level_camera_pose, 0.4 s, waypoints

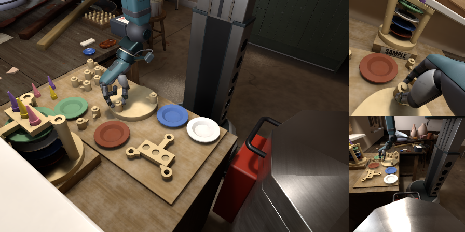R -161 505 575, 12 96 -24, -88 0 -47, 11, tips 15 28 125, 15 65 126, 7 43 70. Camera 1294, 4 70 72, 100 -5 0
R460626394512596476412500453011t500500500i500500500m500500500

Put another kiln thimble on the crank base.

R460627394512596476411500453012t500498500i500502500m500500501
